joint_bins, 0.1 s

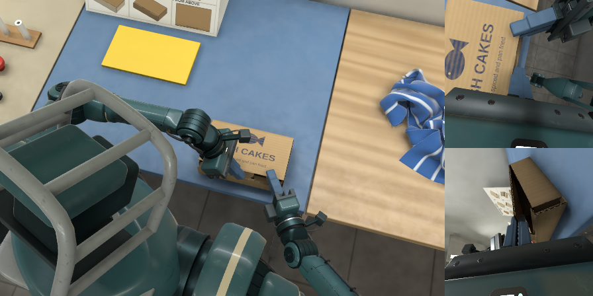R joints -9 68 -47 119 71 26 -115, 367 -193 71, 78 61 -15, -18 -1 -98, 2. L joints 56 14 -82 104 -118 66 3, 341 -118 74, -2 -51 -86, -99 -12 10, 0. Torso joints 480. Base. Camera -52 -268 1184, 37 18 -91, 37 -93 -3

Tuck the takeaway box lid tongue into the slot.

129 126 126 125 123 131 131 1 128 128 128 128 128 127 127 1 128 128 128 128
